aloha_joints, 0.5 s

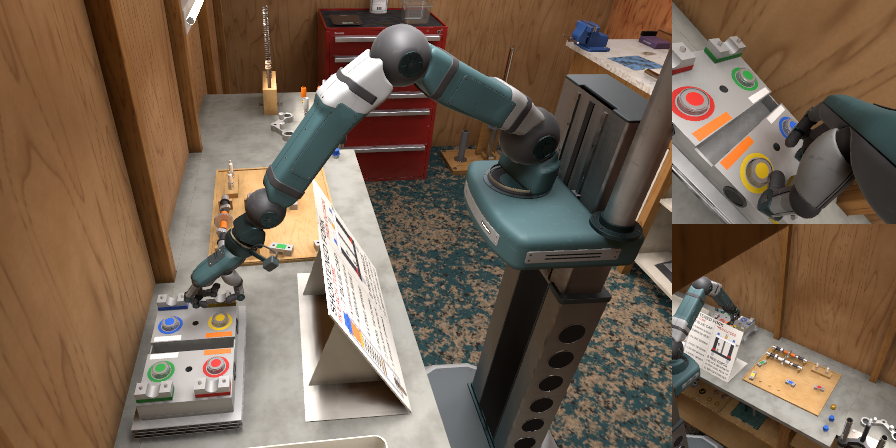R joints -11 53 91 -1 0, 691 133 125, 0 0 -100, 98 18 0, 20, tips 16 22 106, 17 71 108, 6 44 74. Torso joints 759. Base. Camera 533 873 846, -8 -81 -58, -100 9 2
[-0.184, 0.921, 1.590, -0.015, 0.003, 0.21, 0.016, 0.022, 0.106, 0.017, 0.071, 0.108, 0.006, 0.044, 0.074, 0.759, 0.000, 0.000, 0.000]

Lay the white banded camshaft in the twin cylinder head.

[-0.184, 0.911, 1.591, -0.004, 0.002, 0.35, 0.017, 0.011, 0.119, 0.018, 0.086, 0.121, 0.005, 0.051, 0.097, 0.759, 0.000, 0.000, 0.001]
